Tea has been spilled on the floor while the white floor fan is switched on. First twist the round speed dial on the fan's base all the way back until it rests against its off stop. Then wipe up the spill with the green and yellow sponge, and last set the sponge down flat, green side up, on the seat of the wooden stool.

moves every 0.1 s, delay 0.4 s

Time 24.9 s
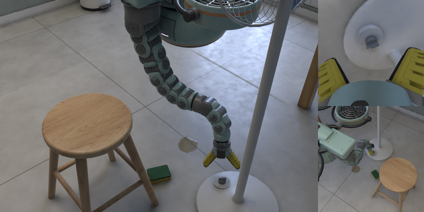C540 R562771475506594468597486478087e526715515

hold
hold
hold
hold
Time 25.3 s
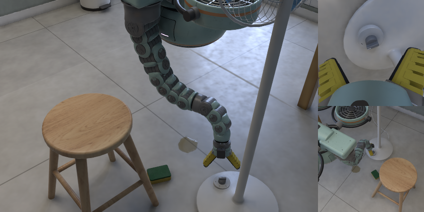C540 R562771475506594468597486478087e526715515

hold
hold
hold
hold
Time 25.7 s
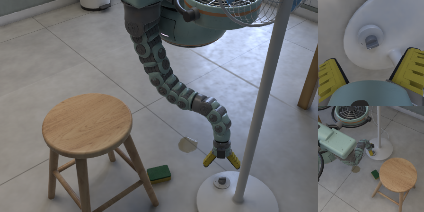C540 R562771475506594468597486478087e526715515

hold
hold
hold
hold
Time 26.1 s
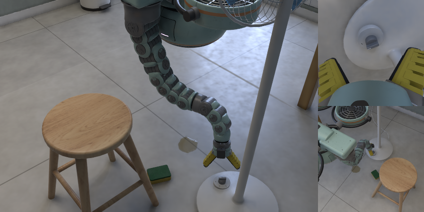C540 R562771475506594468597486478087e526715515

hold
hold
hold
hold
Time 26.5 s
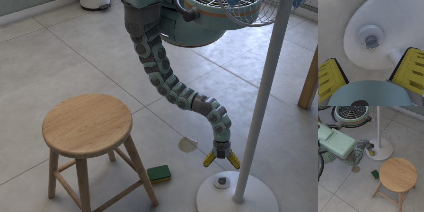C540 R562771475506594468597486478087e526715515

hold
hold
hold
hold
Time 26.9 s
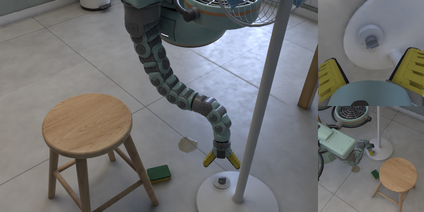C540 R562771475506594468597486478087e526715515

hold
hold
hold
hold
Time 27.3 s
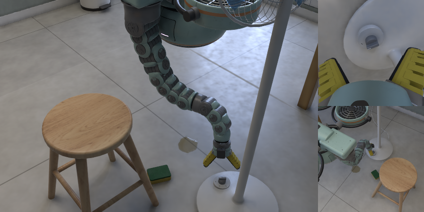C540 R562771475506594468597486478087e526715515

hold
hold
hold
hold
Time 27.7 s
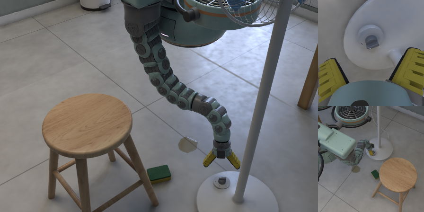C540 R562771475506594468597486478087e526715515

hold
hold
hold
hold
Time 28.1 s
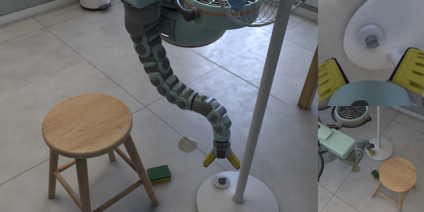C540 R562771475506594468597486478087e526715515

hold
hold
R502509496500501501460
R504518493500502502460
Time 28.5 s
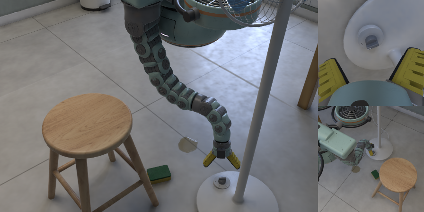C540 R562771475506594468597486478087e526715515

R504522491500502502460
R503521492500502502500
R501518493
R500515495501500500460
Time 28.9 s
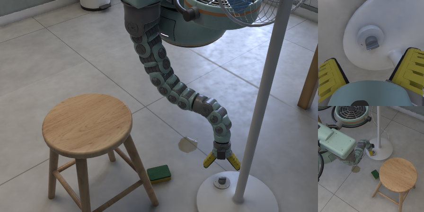C540 R563773474505594468597487478087e526715515

R499511497501500499460
R499507498500500500466
R500503500500500500500
R501501500
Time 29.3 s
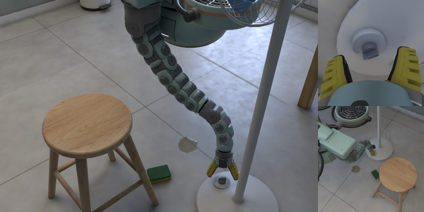C540 R564781470502594467596490476071e533712509

hold
R499500500500500500487
hold
hold
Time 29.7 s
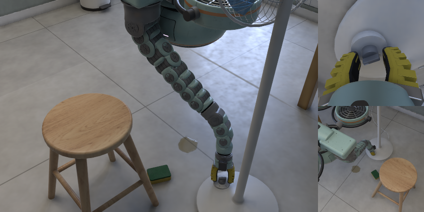C540 R565784470502595468596489476037e537708506

hold
hold
R500501500500495501500
R500501500500487501495
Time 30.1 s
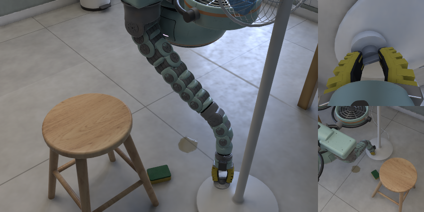C540 R564784470502595468596489476027e537709506

R500501500500482501500
R500502500500480501500
R500502500500480502500
R500502500500480502500
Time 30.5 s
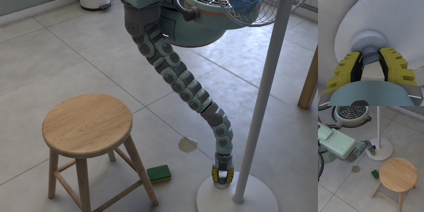C540 R564784470503595468597490480027e537709506

R500502500499480502500
R500503500499480502500
R500503500499480502500
R501503500499480502500
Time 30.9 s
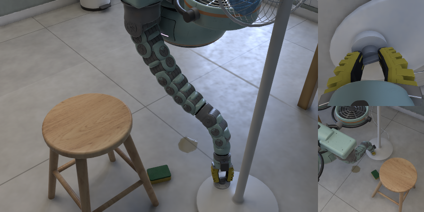C540 R564784470509595469600492506027e531713507

R501503500499480502500
R501503500499480502500
R501503500499480502500
R501503500499480502500
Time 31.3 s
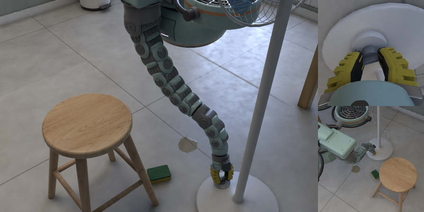C540 R564784469515595471594495533027e528715508

R501503501499481502500
R501503501499480501500
R501503501499480501500
R501503501499480501500
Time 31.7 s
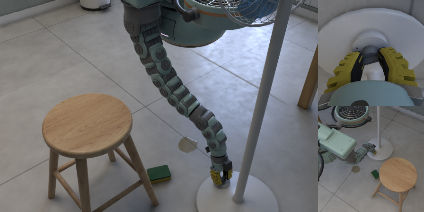C540 R564784469520594474582498557027e526716507

R501502501499480502500
R501502501499480502500
R501502501499480501500
R501502501498480501500
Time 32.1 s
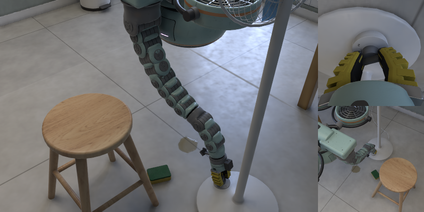C540 R564784469525594479564500577027e524716506

R501502501498480501500
R502502502498480501500
R502502502498480501500
R502501502498480501500
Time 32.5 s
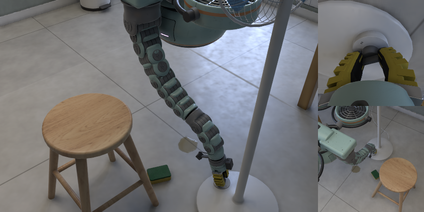C540 R564784469528595484541503591027e523716503

R501501502498480500500
R501501502498480500500
R502501502498481500500e501497493
R502501502498481500500
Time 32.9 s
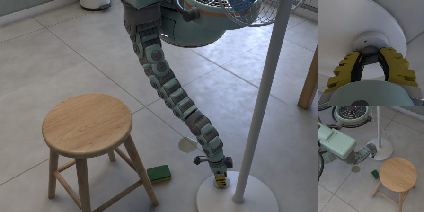C540 R564784469531595490515506599027e522714501

R502501503497480499500
R501501503497480499513
R501500502498486500500
R501501503499493500500
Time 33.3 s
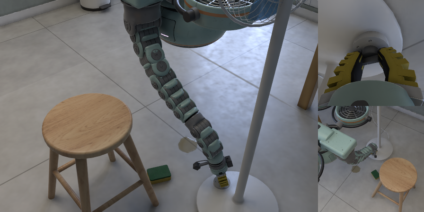C540 R564784469532595497488507599027e523712496

hold
hold
hold
R500499497
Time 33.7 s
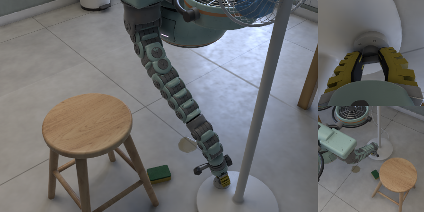C540 R564784469532595501467510594031e524708491

hold
hold
hold
hold
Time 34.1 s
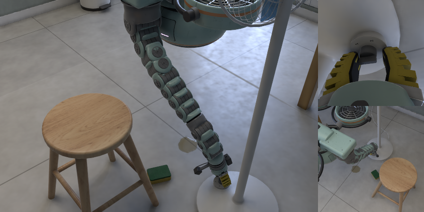C540 R564784470532595501466510593042e524708491

hold
hold
hold
hold
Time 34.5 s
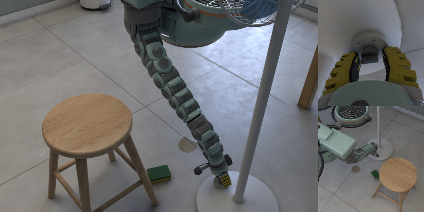C540 R564784470532595501466511593042e525708491

hold
hold
hold
hold
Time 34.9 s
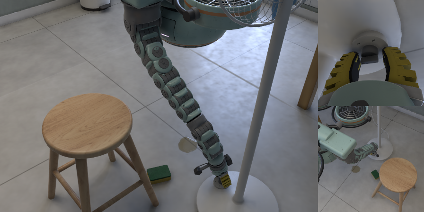C540 R564784470532595501466511593042e525708491

hold
hold
hold
hold
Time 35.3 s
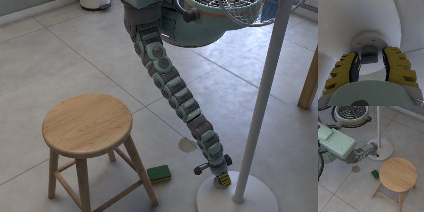C540 R564784470532595501466511593042e525708491

hold
hold
hold
hold
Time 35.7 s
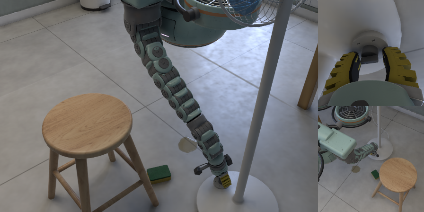C540 R564784470532595501466511593042e525708491

hold
hold
hold
hold
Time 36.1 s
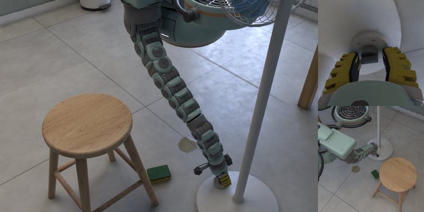C540 R564784470532595501466511593042e525708491

hold
hold
hold
hold
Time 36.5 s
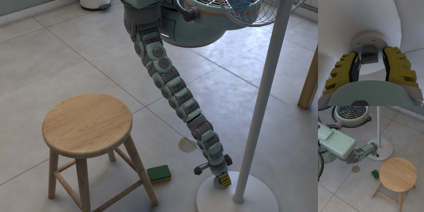C540 R564784470532595501466511593042e525708491

hold
hold
hold
hold
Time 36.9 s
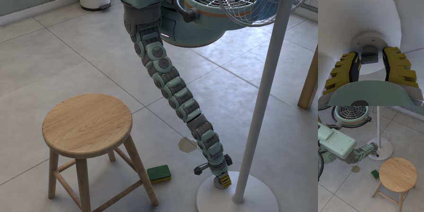C540 R564784470532595501466511593042e525708491

hold
hold
hold
hold
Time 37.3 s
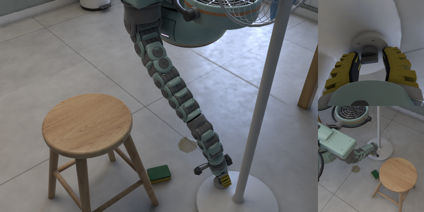C540 R564784470532595501466511593042e525708491

hold
hold
hold
hold
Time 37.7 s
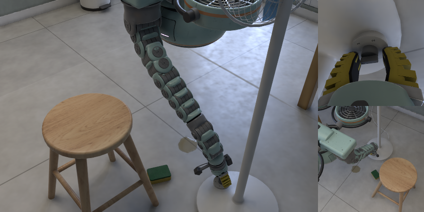C540 R564784470532595501466511593042e525708491

hold
hold
hold
hold
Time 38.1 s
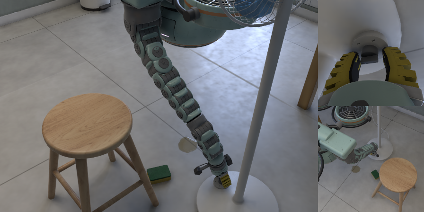C540 R564784470532595501466511593042e525708491

hold
hold
hold
hold
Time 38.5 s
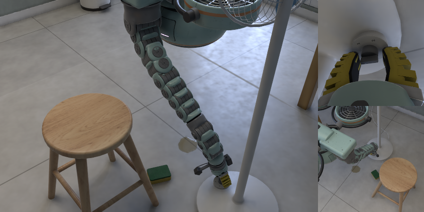C540 R564784470532595501466511593042e525708491

hold
hold
hold
hold
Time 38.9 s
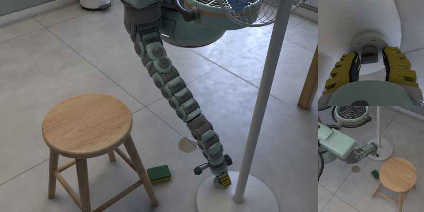C540 R564784470532595501466511593042e525708491

hold
hold
hold
hold
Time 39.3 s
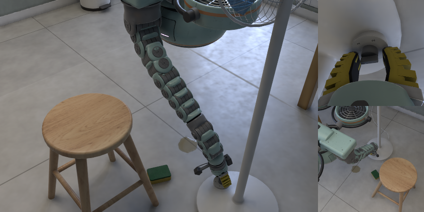C540 R564784470532595501466511593042e525708491

hold
hold
hold
hold
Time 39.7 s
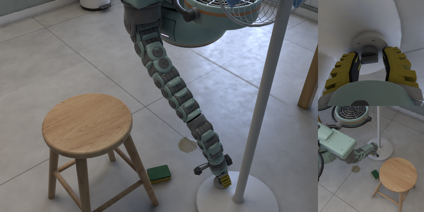C540 R564784470532595501466511593042e525708491

hold
hold
hold
hold
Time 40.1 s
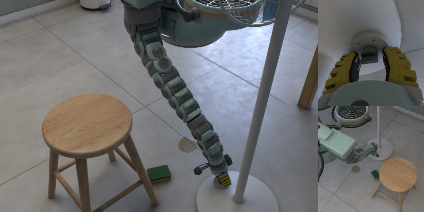C540 R564784470532595501466511593042e525708491

hold
hold
R500496501500499500540e493509511
R498491501500499500540e488514517
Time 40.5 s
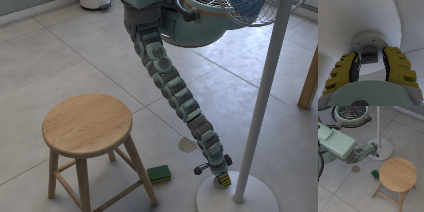C540 R564784470532595501466511593042e525708491

R495488502500500500540e488513518
R494488501500501500538
R496488501
R489489502500500503500
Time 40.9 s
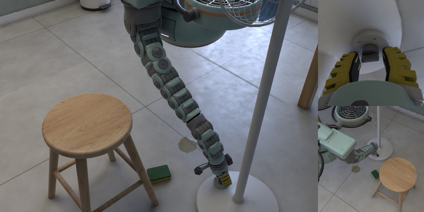C540 R565783469532595501465511593042e524709492

R476490506500500509500e496504520
R462493510500501514500e497503526
R453496513499502516500
R447500514499502518500
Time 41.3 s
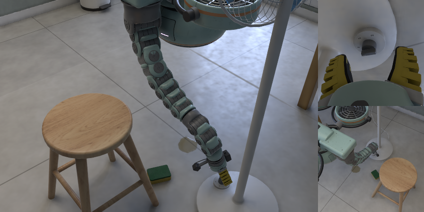C540 R562778470532595501466511593075e520713498

R446504513498502519500
R446505511497502519500
R447507512497502519500
R448507511496502519500
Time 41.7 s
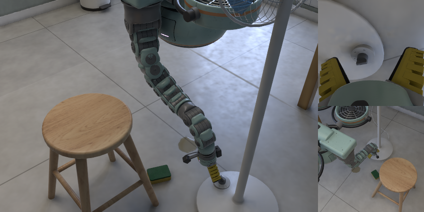C540 R547774473515599498467507594085e518715508

R449509512496502520500
R452509511495502520500
R456509511496502519500
R461508509496502518500
